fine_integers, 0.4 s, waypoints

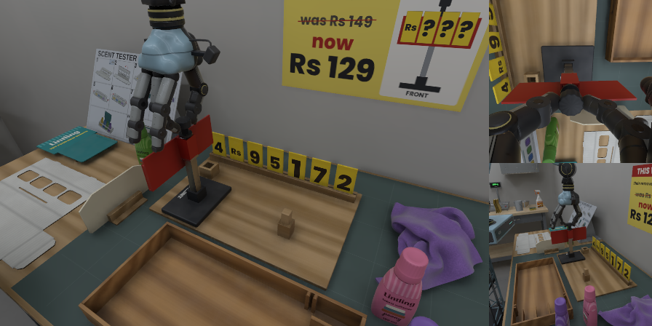R 563 -32 1088, -4 0 -100, -99 -16 4, 25, tips 0 -25 176, 30 96 176, 0 23 178, -30 98 175. Camera 262 -505 1349, 58 58 -57, 68 -73 -5
56264,-3247,108823,23698,-20243,-448,2455,0,-2482,17552,3034,9575,17565,0,2303,17786,-3034,9823,17525

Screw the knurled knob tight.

56349,-3336,108814,22820,-21213,-430,1226,0,-2581,17552,3034,9539,17581,0,2317,17793,-3034,9787,17543
